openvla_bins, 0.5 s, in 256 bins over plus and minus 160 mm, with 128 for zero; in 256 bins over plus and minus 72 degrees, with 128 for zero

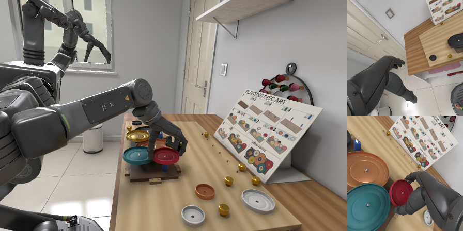R -26 121 597, -7 96 28, 90 -6 44, 83, tips 16 -1 124, 24 97 125, 6 97 125, -10 43 56, -22 42 51. L -414 -297 1018, -7 96 27, -89 7 -46, 96, tips 15 12 123, 21 -106 124, 4 -106 125, -13 -107 122, -28 -104 102. Base. Camera 372, 7 -96 -27

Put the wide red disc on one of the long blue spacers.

128 131 129 128 128 128 224 127 113 128 129 138 127 128 134 128 128 128 128 128 128 128 128 128 128 128 128 128 255 128 128 128 128 128 128 128 128 128 128 128 128 128 128 128 128 128 128
